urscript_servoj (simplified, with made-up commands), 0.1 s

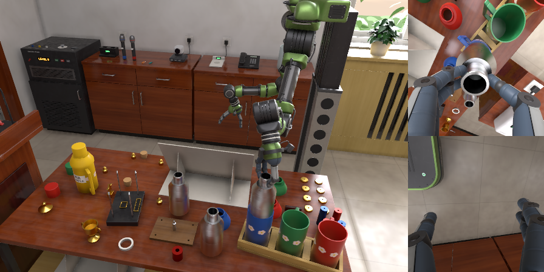R joints -8 -6 94 0 -115 0, 393 -174 749, 21 3 -98, 97 14 21, 126, tips 0 -75 146, 12 74 147, -12 74 147. L joints 76 34 96 -24 -98 -149, 181 792 1080, 2 -3 -100, -45 89 -4, 31, tips 0 25 144, 12 -23 146, -12 -24 146. Torso joints 668. Base. Camera 249 1633 1746, 15 -84 -52, -98 -18 1
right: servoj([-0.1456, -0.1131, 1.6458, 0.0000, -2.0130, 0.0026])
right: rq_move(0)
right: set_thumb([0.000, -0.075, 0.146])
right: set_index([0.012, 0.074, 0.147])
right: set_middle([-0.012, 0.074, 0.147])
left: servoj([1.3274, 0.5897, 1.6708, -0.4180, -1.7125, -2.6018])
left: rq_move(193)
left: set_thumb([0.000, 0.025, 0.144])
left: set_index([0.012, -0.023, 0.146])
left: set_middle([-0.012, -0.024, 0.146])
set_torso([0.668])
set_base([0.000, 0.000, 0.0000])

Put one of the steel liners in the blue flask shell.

left: servoj([1.3282, 0.5165, 1.6212, -0.4133, -1.5972, -2.5513])
left: rq_move(223)
left: set_thumb([0.000, -0.005, 0.132])
left: set_index([0.012, 0.002, 0.136])
left: set_middle([-0.012, 0.002, 0.136])
